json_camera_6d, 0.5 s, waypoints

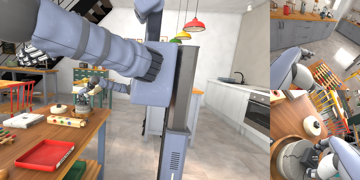R -415 94 1100, -5 86 51, -99 -9 6, 44, tips 15 18 125, 24 77 126, 6 77 126, -10 40 66, -21 39 59. L -364 -125 515, -76 45 47, 46 -14 88, 96, tips 15 12 123, 21 -106 124, 4 -106 125, -13 -107 122, -28 -104 102. Base. Camera 436, 8 -98 -19
{"right": {"position": [-0.415, 0.094, 1.100], "rotation": [-0.101, 0.501, -0.859, -0.994, -0.091, 0.064], "gripper": 0.044, "thumb": [0.015, 0.018, 0.125], "index": [0.024, 0.077, 0.126], "middle": [0.006, 0.077, 0.126], "ring": [-0.010, 0.040, 0.066], "little": [-0.021, 0.039, 0.059]}, "left": {"position": [-0.364, -0.125, 0.515], "rotation": [-0.455, -0.885, 0.100, 0.460, -0.138, 0.877], "gripper": 0.096, "thumb": [0.015, 0.012, 0.123], "index": [0.021, -0.106, 0.124], "middle": [0.004, -0.106, 0.125], "ring": [-0.013, -0.107, 0.122], "little": [-0.028, -0.104, 0.102]}, "base": [0.000, 0.000, 0.000]}

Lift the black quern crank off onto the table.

{"right": {"position": [-0.414, 0.093, 1.099], "rotation": [-0.101, 0.501, -0.859, -0.994, -0.090, 0.064], "gripper": 0.025, "thumb": [0.017, 0.049, 0.115], "index": [0.022, 0.059, 0.121], "middle": [0.006, 0.060, 0.120], "ring": [-0.010, 0.040, 0.061], "little": [-0.021, 0.039, 0.056]}, "left": {"position": [-0.364, -0.125, 0.514], "rotation": [-0.455, -0.885, 0.100, 0.460, -0.137, 0.877], "gripper": 0.096, "thumb": [0.015, 0.012, 0.123], "index": [0.021, -0.106, 0.124], "middle": [0.004, -0.106, 0.125], "ring": [-0.013, -0.107, 0.122], "little": [-0.028, -0.104, 0.102]}, "base": [0.000, 0.000, 0.000]}
